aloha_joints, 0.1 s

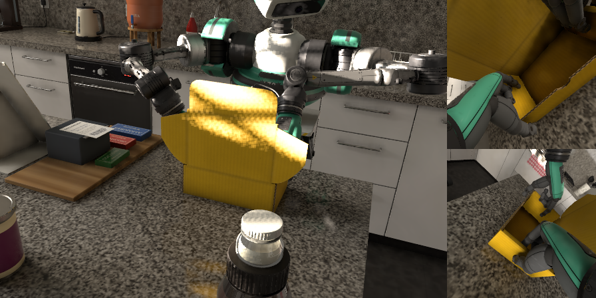R joints 94 38 -85 82 119 -70 -59, 525 -62 47, 0 4 -100, -13 99 4, 0, tips 17 35 124, 17 52 124, 7 45 63, -10 43 56, -22 42 50. L joints 109 49 -101 120 61 -78 67, 492 128 51, -5 15 -99, -99 9 6, 57, tips 15 2 124, 16 -97 125, 6 -44 74, -10 -41 66, -27 -83 109. Torso joints 227. Base. Camera 1342 289 474, -86 -31 -40, -36 93 5
[1.908, 0.849, -1.755, 2.092, 1.067, -1.364, 1.177, 0.59, 0.015, 0.002, 0.124, 0.016, -0.097, 0.125, 0.006, -0.044, 0.074, -0.010, -0.041, 0.066, -0.027, -0.083, 0.109, 1.641, 0.657, -1.482, 1.429, 2.078, -1.217, -1.031, 0.00, 0.017, 0.035, 0.124, 0.017, 0.052, 0.124, 0.007, 0.045, 0.063, -0.010, 0.043, 0.056, -0.022, 0.042, 0.050, 0.227, 0.000, 0.000, 0.000]

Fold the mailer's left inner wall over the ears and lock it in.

[1.904, 0.779, -1.782, 2.073, 1.030, -1.449, 1.231, 0.59, 0.015, 0.002, 0.124, 0.015, -0.095, 0.125, 0.006, -0.044, 0.075, -0.010, -0.040, 0.066, -0.027, -0.083, 0.109, 1.626, 0.647, -1.490, 1.415, 2.075, -1.211, -1.044, 0.00, 0.019, 0.068, 0.109, 0.022, 0.026, 0.109, 0.007, 0.045, 0.063, -0.010, 0.043, 0.056, -0.021, 0.041, 0.051, 0.226, 0.000, 0.000, 0.000]
